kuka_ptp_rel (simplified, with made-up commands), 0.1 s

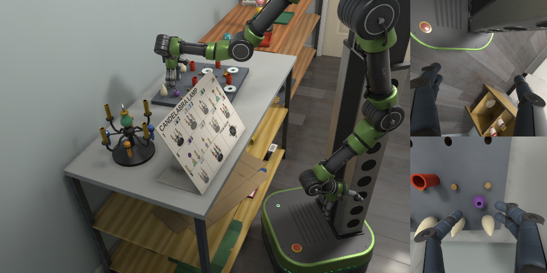R joints 21 31 66 -40 -99 -89, 579 -490 882, 0 0 -100, 46 89 1, 57, tips 0 -38 146, 12 37 147, -12 37 147. L joints 1 -25 71 -1 -109 -1, 20 222 611, -39 0 -92, -92 0 39, 126, tips 0 75 145, 12 -74 147, -12 -74 147. Torso joints 668. Base. Camera 655 1126 1810, -9 -78 -62, -98 18 -7

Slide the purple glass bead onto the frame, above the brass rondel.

R: PTP_REL {A1 -0.11, A2 0.39, A3 -2.79, A4 -0.04, A5 1.66, A6 1.56}
R: GRIP(48.1)
R: SET_thumb({thumb_x 0.0, thumb_y 2.6, thumb_z 0.0})
R: SET_index({index_x 0.0, index_y -2.6, index_z 0.0})
R: SET_middle({middle_x 0.0, middle_y -2.7, middle_z 0.0})
